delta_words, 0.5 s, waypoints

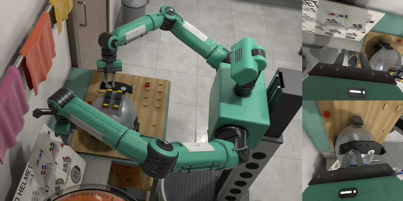R -86 1102 1034, 6 93 -37, 99 0 16, 20. L -215 1038 689, 0 100 0, 11 0 99, 45. Base. Camera 1350, 7 75 65, 100 -10 0

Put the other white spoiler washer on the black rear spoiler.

R up 1 tipaway 0 open 10 B500500500
